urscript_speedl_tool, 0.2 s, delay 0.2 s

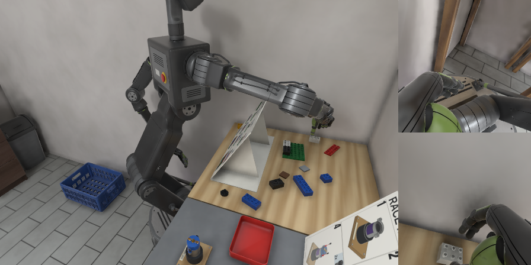R 535 609 975, 3 97 23, 65 -20 73, 44, tips 15 18 124, 24 76 125, 7 76 125, -10 40 66, -22 39 59. L -176 908 1104, 2 63 -78, -96 -21 -19, 96, tips 15 12 123, 21 -106 124, 4 -106 125, -12 -107 122, -28 -104 102. Base. Camera 1464, -2 53 85, 100 4 0

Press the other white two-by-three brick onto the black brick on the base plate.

speedl(in_tool([0.000, 0.000, 0.000, 0.00, 0.00, 0.00]), a=5) # right
rq_move(139) # right
set_thumb([0.000, 0.000, 0.000]) # right
set_index([0.000, 0.000, 0.000]) # right
set_middle([0.000, 0.000, 0.000]) # right
set_ring([0.000, 0.000, 0.000]) # right
set_little([0.000, 0.000, 0.000]) # right
speedl(in_tool([0.000, 0.000, 0.000, 0.00, 0.00, 0.00]), a=5) # left
rq_move(0) # left
set_thumb([0.000, 0.000, 0.000]) # left
set_index([0.000, 0.000, 0.000]) # left
set_middle([0.000, 0.000, 0.000]) # left
set_ring([0.000, 0.000, 0.000]) # left
set_little([0.000, 0.000, 0.000]) # left
set_base([0.000, 0.000, 0.00])
